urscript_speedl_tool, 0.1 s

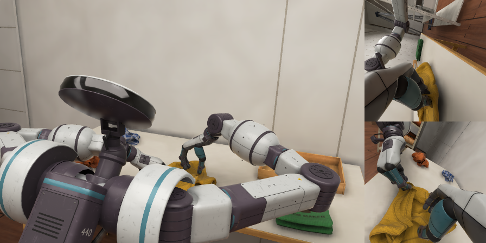R 61 612 1302, 1 100 0, -78 0 63, 49, tips 21 23 153, 30 93 154, 6 93 155. L -75 631 1257, 33 70 64, -92 10 37, 0, tips 21 -43 155, 29 -63 155, 5 -63 155. Base. Camera 1487, 1 30 96, 100 -3 0

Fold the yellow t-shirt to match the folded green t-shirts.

speedl(in_tool([0.004, 0.010, 0.041, 0.00, 0.00, 0.00]), a=5) # right
rq_move(149) # right
set_thumb([0.000, 0.000, 0.000]) # right
set_index([0.000, 0.000, 0.000]) # right
set_middle([0.000, 0.000, 0.000]) # right
speedl(in_tool([0.000, 0.000, 0.000, 0.00, 0.00, 0.00]), a=5) # left
rq_move(255) # left
set_thumb([0.000, 0.000, 0.000]) # left
set_index([0.000, 0.000, 0.000]) # left
set_middle([0.000, 0.000, 0.000]) # left
set_base([0.000, 0.000, 0.00])
